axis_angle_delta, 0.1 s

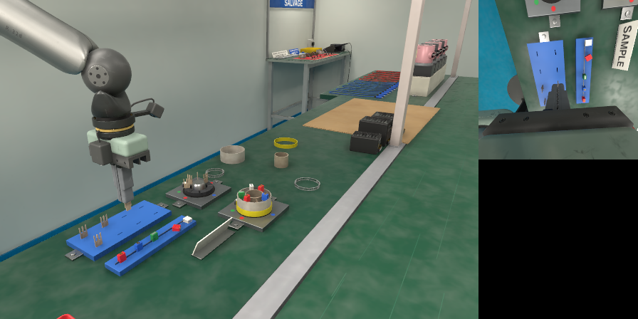R 334 -367 83, 0 0 -100, -1 -100 0, 1. Base. Camera -23 -879 386, 76 53 -37, 57 -82 -1

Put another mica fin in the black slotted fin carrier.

position: 5.2 -0.2 0.2; rotation: 0.04 0.00 1.00 0.6; gripper: 0.0
base: 0.0 0.0 0.0
